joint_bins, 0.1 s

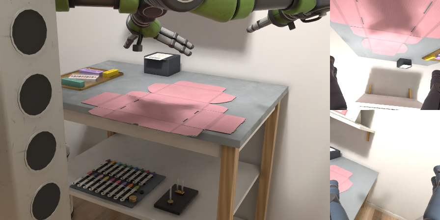R joints 35 -2 94 66 -85 -10, 584 -336 1067, 97 16 -16, 21 -88 43, 126, tips 0 -103 126, 12 100 130, -12 100 130. L joints -51 -1 89 -55 -98 -22, 475 1 952, 72 -1 -70, -4 100 -4, 126, tips 0 104 126, 12 -102 129, -12 -102 129. Torso joints 792. Base. Camera -512 -556 1170, 83 45 -34, 48 -88 2

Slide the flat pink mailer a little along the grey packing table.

128 128 127 128 128 127 255 128 128 128 128 128 128 128 128 128 128 128 128 128 128 128 255 128 128 128 128 128 128 128 128 128 121 128 128 128
